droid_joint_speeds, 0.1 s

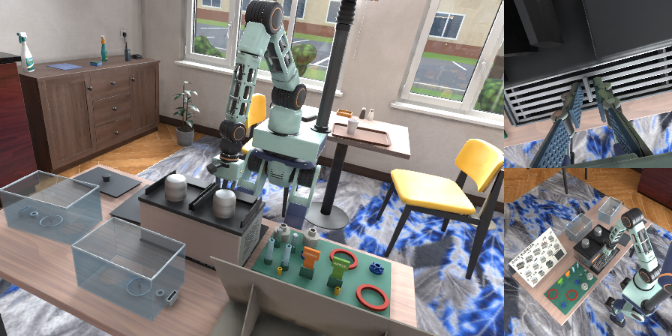R joints 13 37 -1 132 14 6 -27, 395 -81 53, 10 0 -100, 0 -100 0, 20. Torso joints 347. Base. Camera 1285 311 691, -85 -29 -44, -37 92 11

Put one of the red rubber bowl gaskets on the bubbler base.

[-0.23, -0.42, -0.19, 0.06, -0.03, 0.38, 0.12, 0.86, 0.000, 0.000, 0.000, 0.00]
